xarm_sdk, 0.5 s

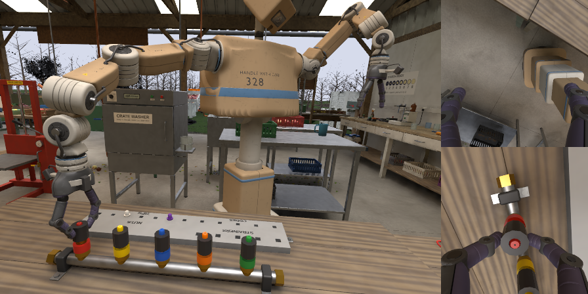R 283 -661 957, 0 0 -100, -70 72 0, 27, tips 0 -22 145, 0 22 146. L 303 359 1261, 0 0 -100, 0 -100 0, 126, tips 0 75 146, 0 -74 147. Base. Camera 848 -580 1275, -87 44 -23, 44 90 4
right.set_servo_cartesian([283.3, -661.1, 956.8, -179.8, 0.1, -135.8])
right.set_gripper_position(181)
right.move_thumb(0.0, -21.7, 145.3)
right.move_index(0.0, 21.7, 145.8)
left.set_servo_cartesian([303.4, 358.6, 1260.9, -180.0, 0.1, 0.0])
left.set_gripper_position(850)
left.move_thumb(0.0, 74.6, 146.0)
left.move_index(0.0, -74.1, 146.5)
base.move(0.0, 0.0, 0.0)

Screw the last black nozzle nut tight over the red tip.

right.set_servo_cartesian([282.9, -661.1, 955.5, -180.2, -0.2, -200.5])
right.set_gripper_position(80)
right.move_thumb(0.0, 8.1, 130.6)
right.move_index(0.0, -20.7, 121.1)
left.set_servo_cartesian([303.2, 358.6, 1261.0, -180.1, 0.1, 0.0])
base.move(0.0, 0.2, 0.0)
